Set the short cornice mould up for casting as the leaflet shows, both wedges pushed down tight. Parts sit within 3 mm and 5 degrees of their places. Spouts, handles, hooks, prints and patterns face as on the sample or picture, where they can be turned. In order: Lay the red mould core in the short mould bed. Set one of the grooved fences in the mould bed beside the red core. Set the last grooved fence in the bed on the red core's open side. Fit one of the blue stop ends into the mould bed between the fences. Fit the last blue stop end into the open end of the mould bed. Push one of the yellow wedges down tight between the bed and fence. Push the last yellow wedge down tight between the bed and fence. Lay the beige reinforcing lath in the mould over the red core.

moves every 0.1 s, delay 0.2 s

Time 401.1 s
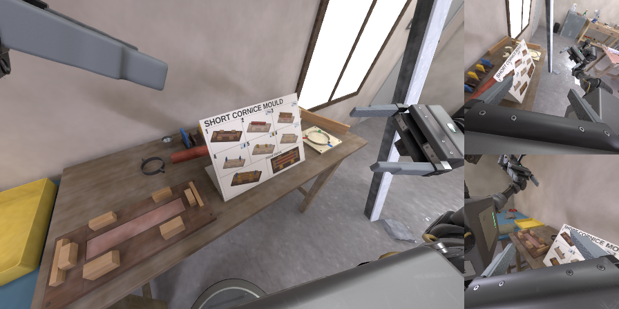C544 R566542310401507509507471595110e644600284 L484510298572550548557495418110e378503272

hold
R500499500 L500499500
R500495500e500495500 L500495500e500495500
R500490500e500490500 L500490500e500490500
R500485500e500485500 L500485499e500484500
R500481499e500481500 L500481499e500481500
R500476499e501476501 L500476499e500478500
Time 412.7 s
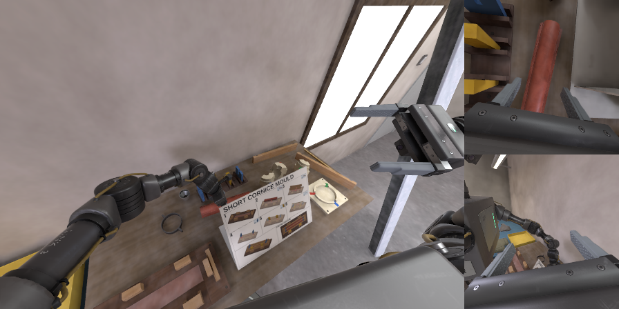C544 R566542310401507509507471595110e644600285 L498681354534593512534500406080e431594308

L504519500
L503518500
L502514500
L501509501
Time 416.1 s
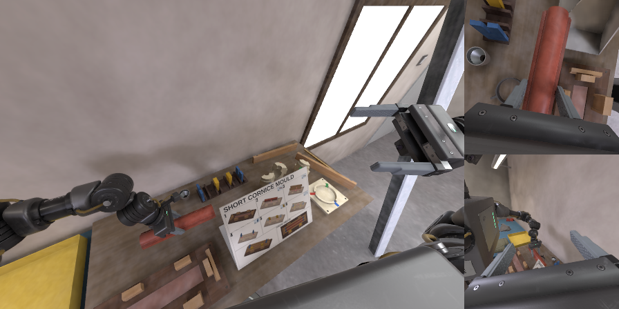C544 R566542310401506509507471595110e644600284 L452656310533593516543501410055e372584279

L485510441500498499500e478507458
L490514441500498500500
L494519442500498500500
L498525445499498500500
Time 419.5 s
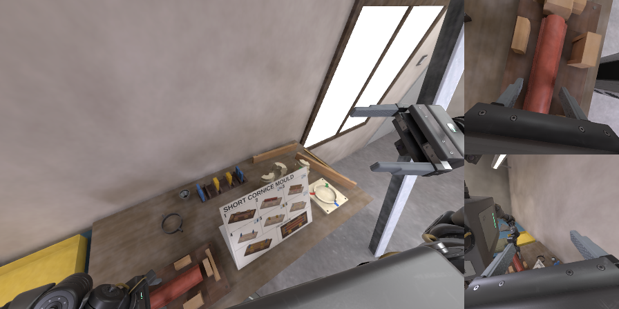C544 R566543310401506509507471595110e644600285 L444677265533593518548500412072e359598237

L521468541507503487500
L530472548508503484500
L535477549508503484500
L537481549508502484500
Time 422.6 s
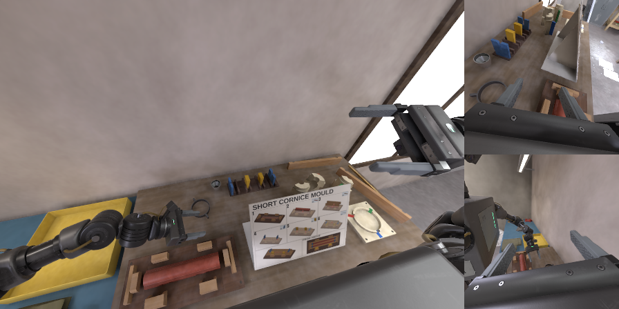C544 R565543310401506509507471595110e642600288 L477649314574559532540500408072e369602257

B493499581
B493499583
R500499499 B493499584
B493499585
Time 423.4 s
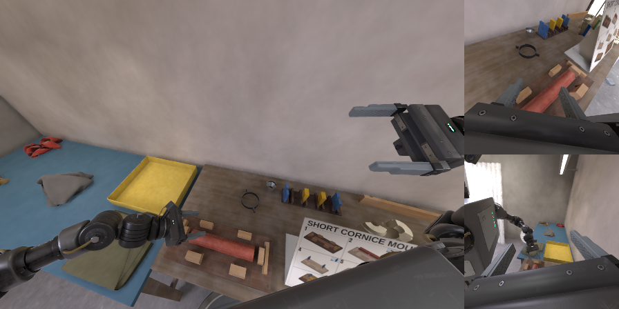C544 R565543310401507509507471595110e644600284 L477649314574559533540500409072e370602261

B494499571
B495499567
B495499561
B496499554
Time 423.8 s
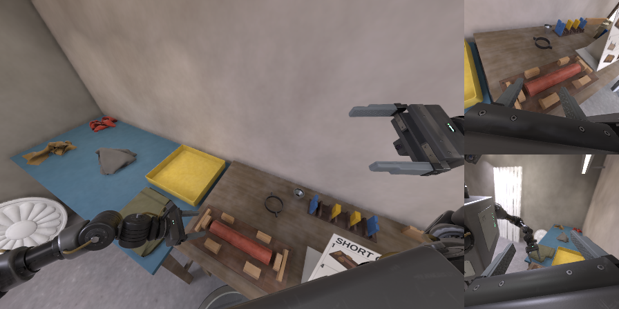C544 R565542310401507509507471595110e644600285 L477649314574559533540500409072e370602261

L501500500 B496499547
R501500499 B497500540
B497500533
B498500524
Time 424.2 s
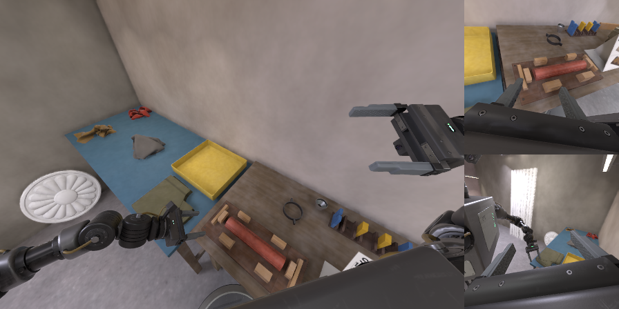C544 R565542310401507509507471595110e644600285 L477649314574559533540500409072e370602261

R501500500 B499500517
L501500500500501500500
R501500500 B497500502
B490500500
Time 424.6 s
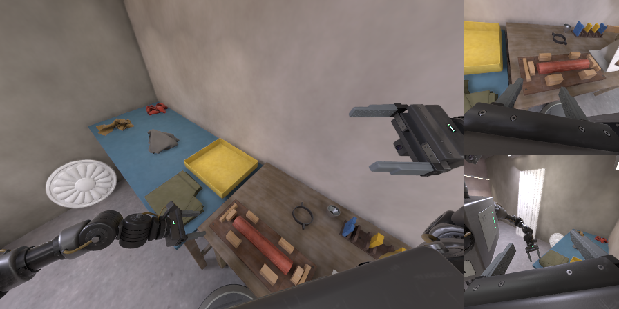C544 R566542310401507509507471595110e644600285 L477649314574559532540500408072e370602261

B481500499
B472500498
B464500497
B456500496
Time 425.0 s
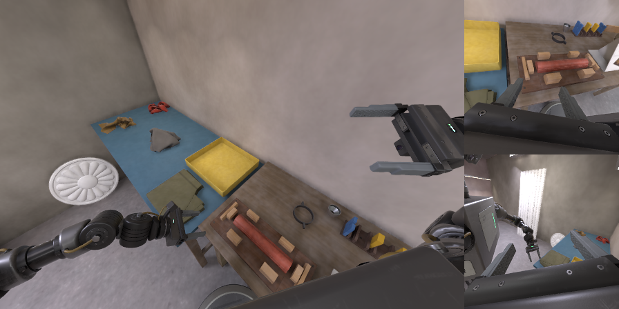C544 R566543310401507509507471595110e644600281 L477650313574559532540499408072e371602258

B448500496
B442500497
B438500498
B434500498
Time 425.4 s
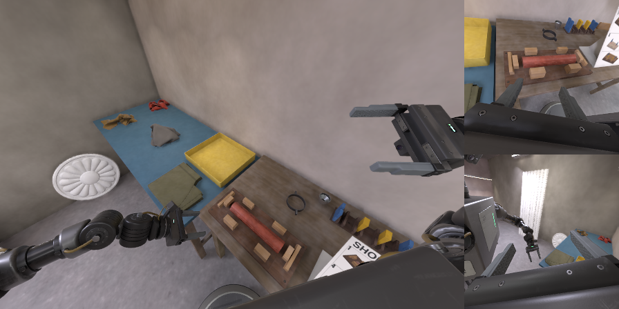C544 R566543310401507509507471595110e644600284 L477649313574559532540500408072e370602261

B431500498
B430500498
B429500498
L500500501 B429500498
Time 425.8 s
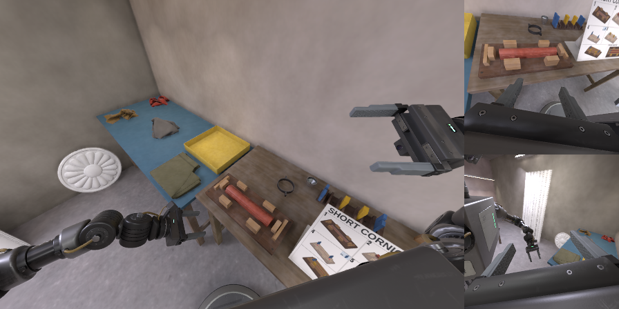C544 R566542310401507509507471595110e645600281 L477649314574559532540500408072e371602258

B431500498
B435500498
B438501498
B443501498
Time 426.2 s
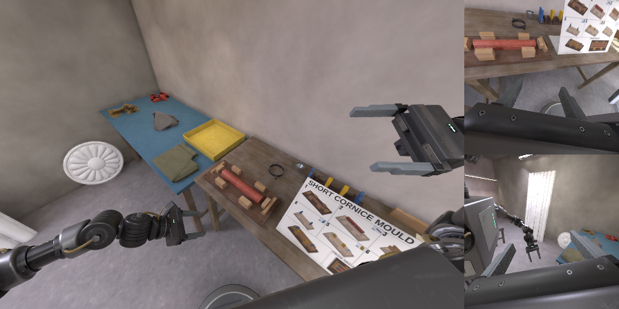C544 R566542310401506509507470595110e644600285 L477649314574559532540500408072e370602262

B450500500
B458500501
B466500500
B474500499
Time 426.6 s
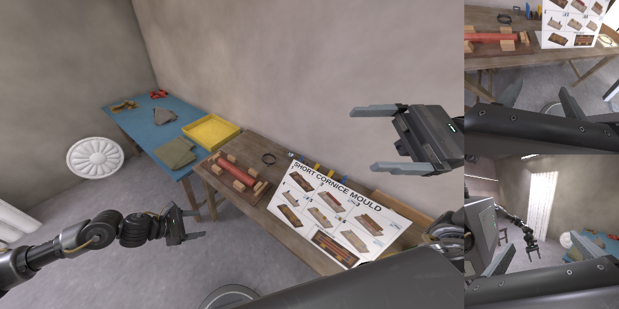C544 R566542310401506509507470595110e644600283 L477649314574559532540500408072e370602261

B483500500
B493500500
hold
hold
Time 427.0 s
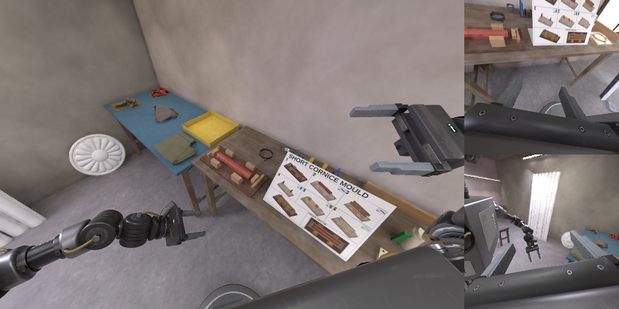C544 R566542310401506509507470595110e644600285 L477649314574559532540500408072e370602262

hold
hold
hold
hold
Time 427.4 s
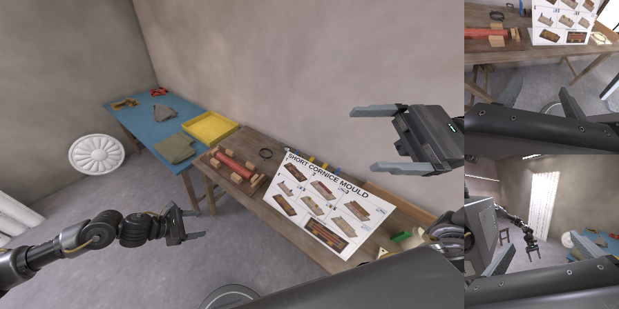C544 R566543310401507509507471595110e644600284 L477649314574559532540500408072e371602261

hold
hold
R503503500500500500460
R508507497500500500460
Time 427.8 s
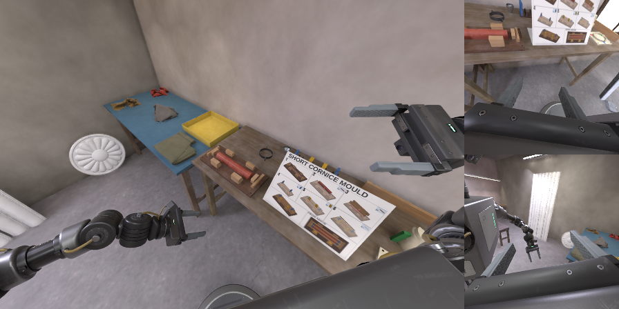C544 R566543310401506509507471595110e644600285 L477649314574559532540500408072e370602262

R516514495500501500460e500511481
R524520494500503499460e505512464
R533528493499506498469e510510443
R540533493498509498500e511505428
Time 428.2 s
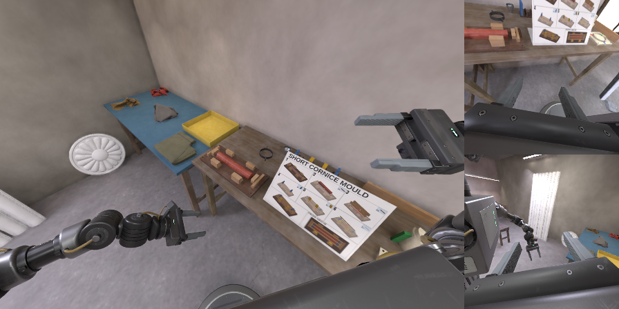C544 R570546309401506510508471595070e644604277 L477649314574559532540500408072e371602261

R544536494497513497500e510499419
R546536495497517496500e507491415
R546535496496519495500e503484415
R545534497496520495500e498478420
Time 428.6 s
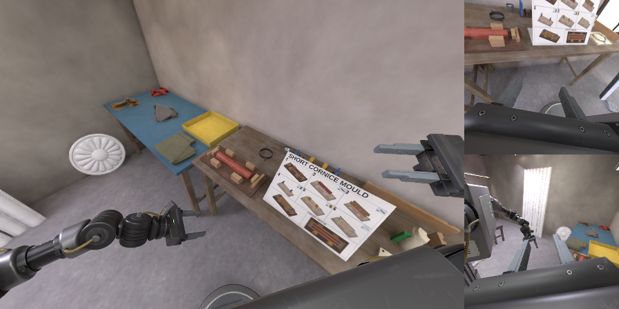C544 R585559307403509524520473594046e647605247 L477649314574559532540500408072e370602261

R546533498495520495500e493482434
R546533498495520496500e489487448
R547532497495520497500e488485451
R547532496494520497500e487485456
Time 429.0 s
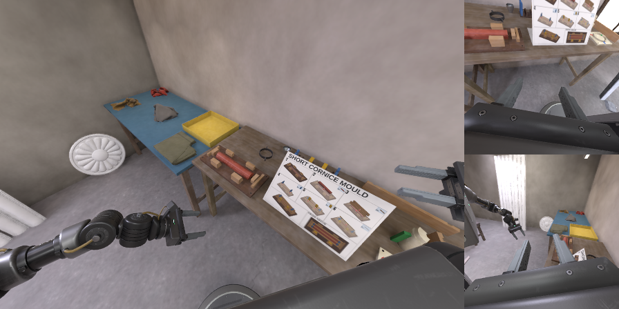C544 R606574305416518550546477586046e645598221 L477649314574559532540500408072e370602262

R548532494494520497500
R548531492494520497500
R549531491494520498500
R549531490494520498500
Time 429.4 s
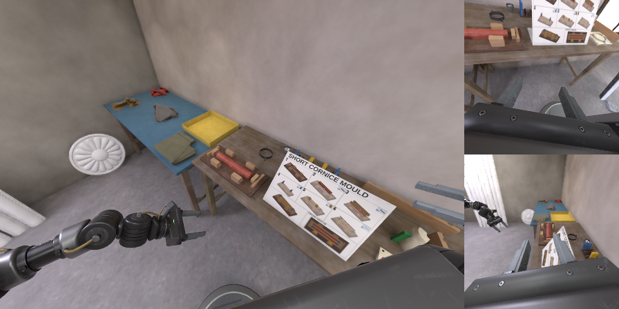C544 R625586303432525569567481572046e640594206 L477649314574559532540500408072e370602262

R549531489494520498500
R548530487494520499500
R548530484494521500500
R547530482493520500500
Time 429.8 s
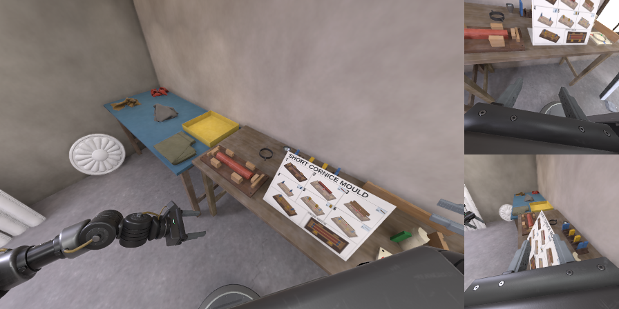C544 R642597299451532581581484556046e634593197 L477649314574559532540500408072e370602262

R548530480493520500500e488504490
R547530479494520500500e488508493
R546532478494521501500e487512495
R545533477494521501500e489511496
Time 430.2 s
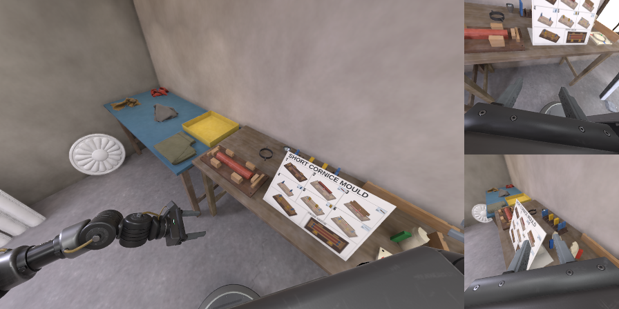C544 R661609292474539588594488533046e630595193 L477649314574559532540500408072e370602262

R544533477494520502500e491509498
R543534477494520502500e492509499
R542537478494520503500
R541540479494521503500
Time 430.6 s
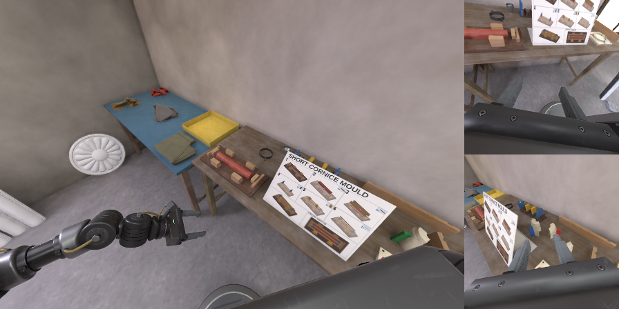C544 R678622283497546589599492507046e626598192 L477649314574559532540500408072e370602262

R540541482495520503500
R539544484495520504500
R537546489495519504500e500518517
R536549493496519504500e502519520
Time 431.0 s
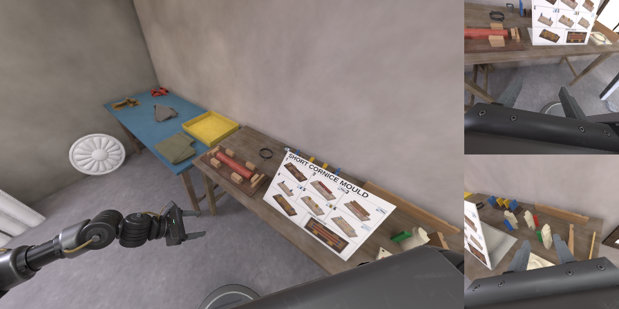C544 R696639273521553582598496478046e625602194 L477649314574559532540500408072e370602262

R532550499497516503500e506516522
R528550503497512502500e510513525
R522544508498507501500e511511526
R515537510499504501500e511510525
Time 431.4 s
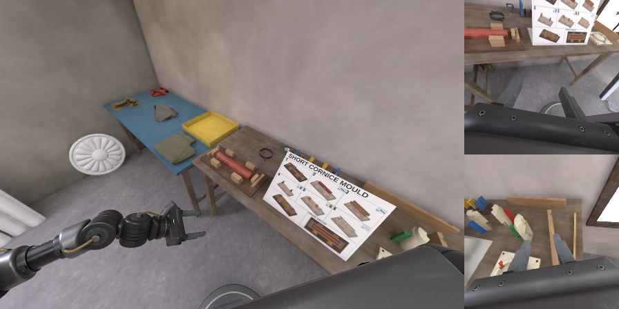C544 R709659271534558574591499458046e627608203 L477649314574559532540500408072e370602262

R508525509
R504515506500501500500
R501507503
R501502501
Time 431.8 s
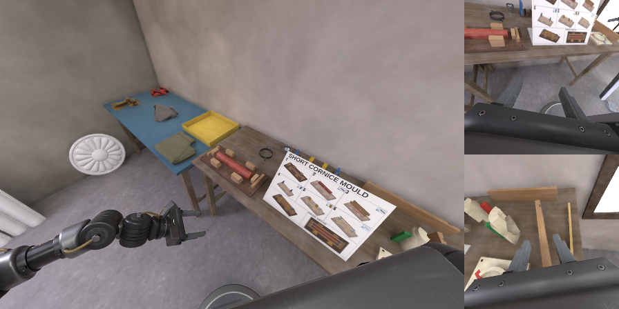C544 R713670274536559572589500455046e630611210 L477649314574559532540500408072e370602261

hold
hold
R500500501
hold
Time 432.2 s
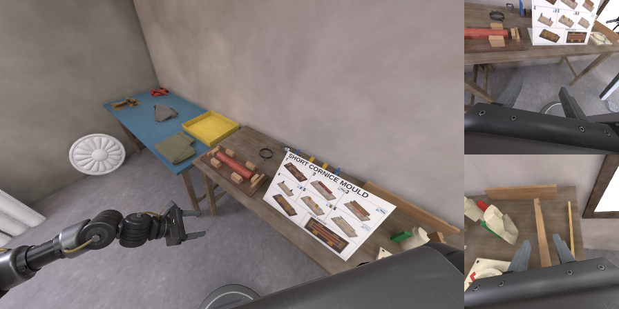C544 R713671275537559572589500455046e630611211 L477649314574559532540500408072e370602262

hold
R500504501
R500509502
R501516505
R502520507500501500500e506501511
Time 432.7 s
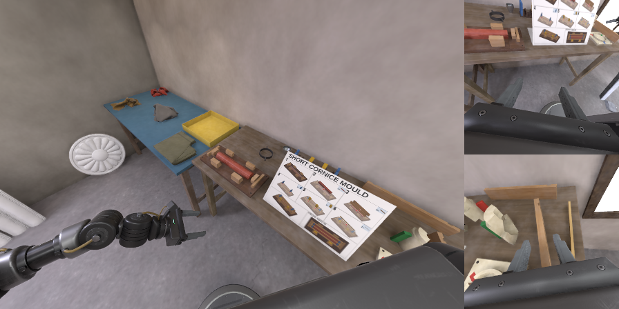C544 R713673275537559572589500455046e631612212 L477649314574559532540500408072e370602262

R503519506
R502514504
R501507502
hold
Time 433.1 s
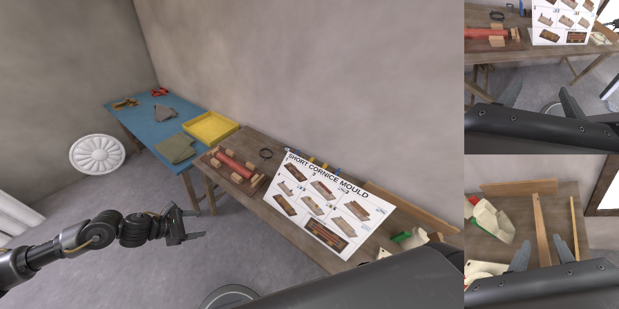C544 R714680277537559572589500454046e632612216 L477649314574559532540500408072e370602261

hold
hold
R500500500500500500460
R500500500500500500460
R500500500500500500460
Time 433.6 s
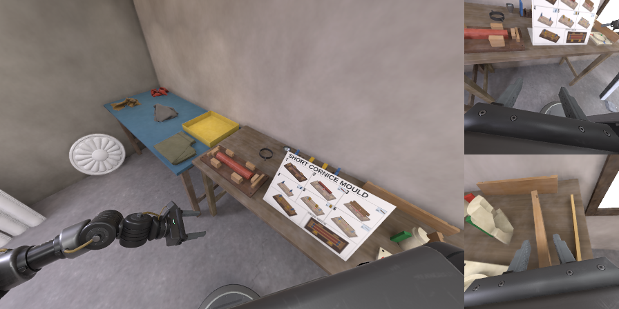C544 R714681278537559572589499454046e633612217 L477649314574559532540500408072e370602262

R500499500500500500460
R500499500500500500471
hold
hold
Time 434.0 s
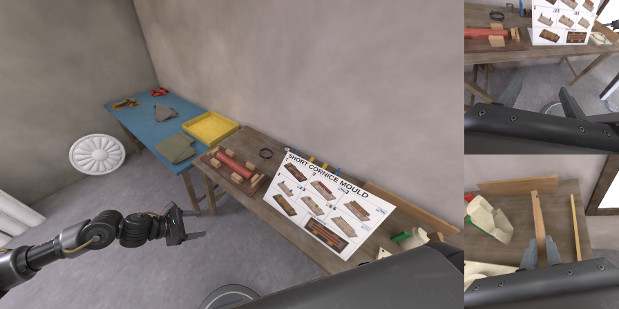C544 R714681278537559572589500454017e633612217 L477649314574559532540500408072e370602262

hold
R500497500
R500492500
R499484500
R499475500
R498464503501500500500
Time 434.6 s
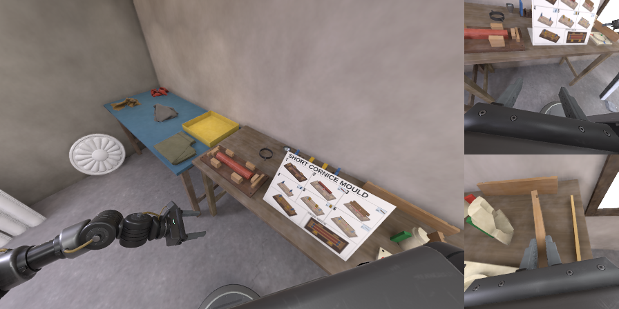C544 R714678278537559571589499454017e632612215 L477649314574559532540500408072e370602261

R497454507e496492482
R495449515e497493486
R492447523501499499500e500494491
R489449531502497499500e504494497
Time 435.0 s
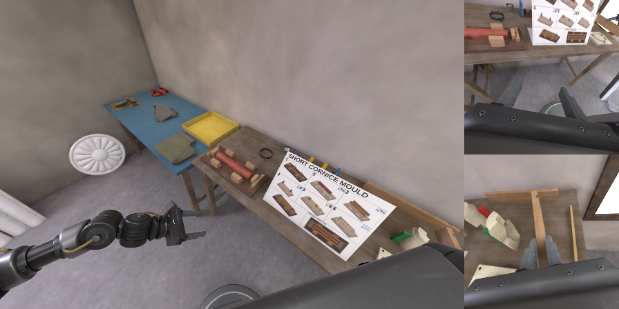C544 R713665280537559572589500454017e631609208 L477649314574559532540500408072e370602262

R485454538502496499500e507494503
R483460543502494499500e511494509
R480464547502492499500e513495514
R477469549502490500500
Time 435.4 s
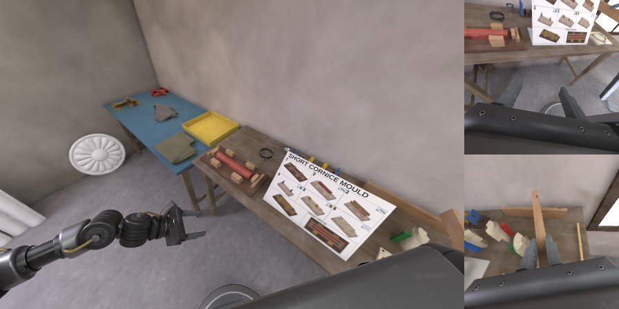C544 R709646292535557574590500457017e633606209 L477649314574559532540500408072e370602262

R475472550502489499500
R473475551502487499500
R472477550503487499500e516495525
R470477551503487500500e515496528
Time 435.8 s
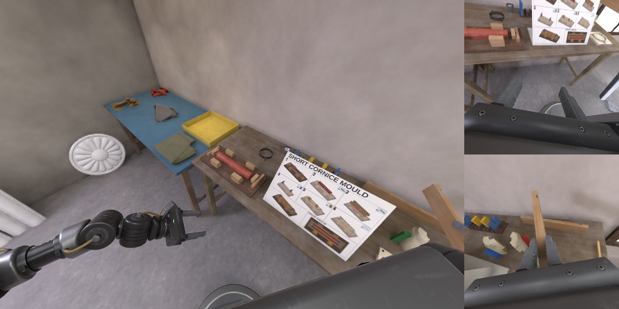C544 R699633314524555580596500472017e639604216 L477649314574559532540500408072e370602261

R468479549502488500500e514497529
R466479549502488500500
R464480547502488500500
R462479546503487500500
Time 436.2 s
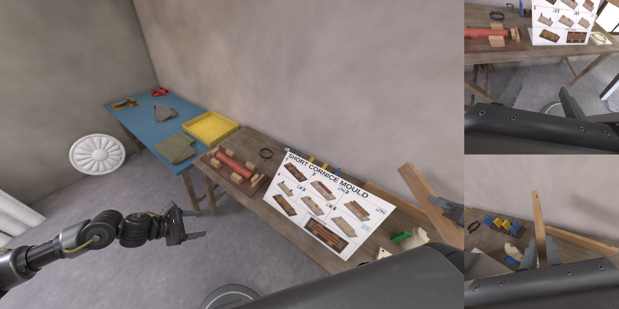C544 R688625331512553584599500486017e645602227 L477649314574559532540500408072e370602262

R460480544502487500500
R459480542502488500500
R457480541502488500500
R455480538502488500500
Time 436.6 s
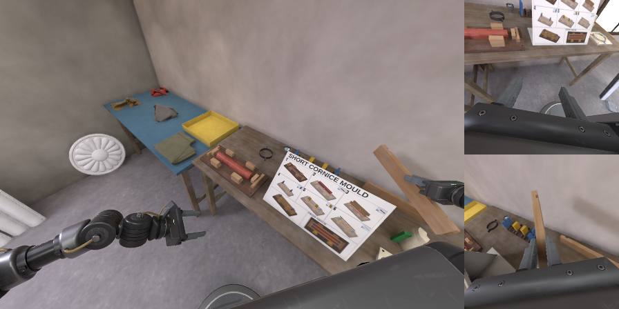C544 R673618349497551586600500503017e650599239 L477649314574559532540500408072e370602262

R452480536502487500500e507492532
R450480533502487500500
R449481531502488500500
R447481528501488500500
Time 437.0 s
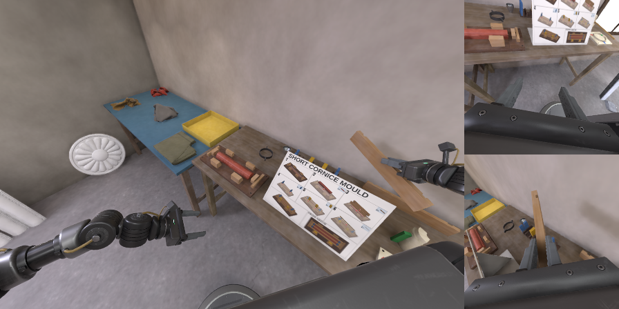C544 R653609366481548586598500522017e653595251 L477649314574559532540500408072e370602262

R446481526501488500500
R444482523501487501500
R443485520501487501500
R442487518500487500500
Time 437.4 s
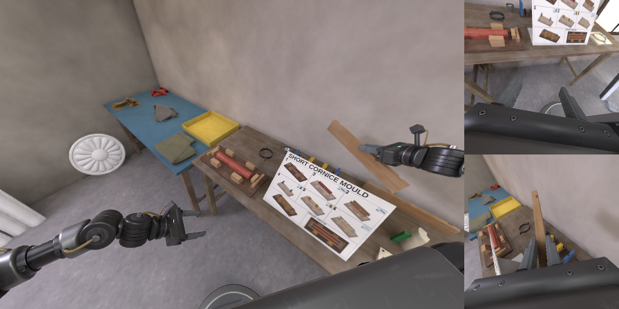C544 R632602377467547582593500537017e655589262 L477649314574559532540500408072e370602262

R441488516500488500500
R440490514500488500500
R439493512500488500500e499475532
R441496511500488500500e496479533
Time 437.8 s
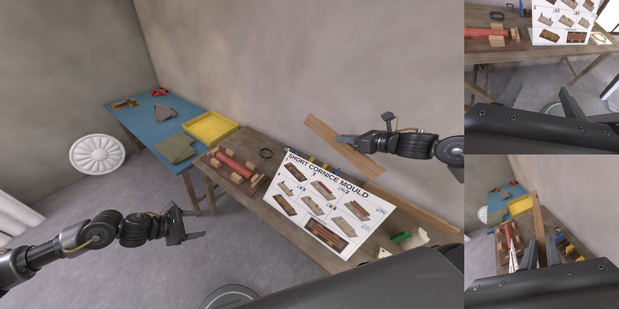C544 R609598384454547575585500552017e656580274 L477649314574559532540500408072e370602262

R445499510499489500500e490494535
R449502509499489500500
R446505509499490500500
R442508510499490499500
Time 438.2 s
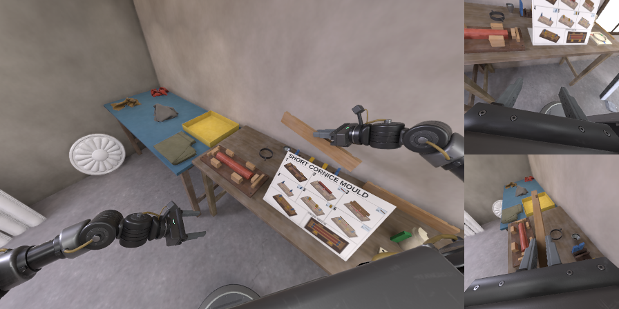C544 R590598388445548568578500563017e653577287 L477649314574559532540500408072e370602262

R440511511499492499500
R441514511499494499500
R442518511499497499500
R444521512499498498500
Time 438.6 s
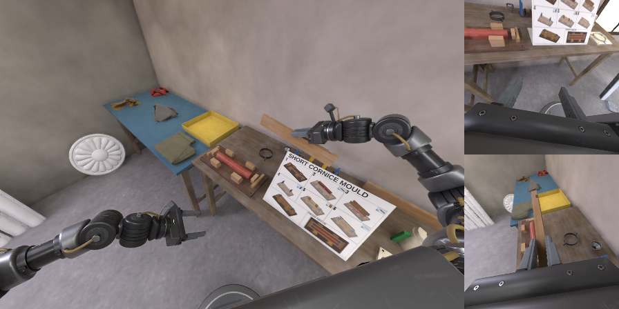C544 R567601392437550560569500572017e640587303 L477649314574559532540500408072e370602261

R447524513
R449527514499500499500
R450531514499500499500
R452533514499500498500
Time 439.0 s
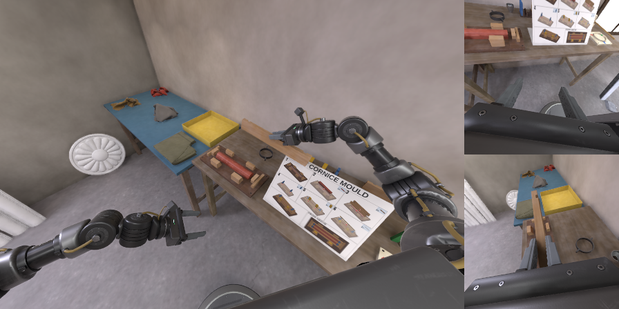C544 R543612398437553557567500574017e625596315 L477649314574559532540500408072e370602262

R454536514498500498500
R456537516
R459539516499501499500
R461542517499501499500
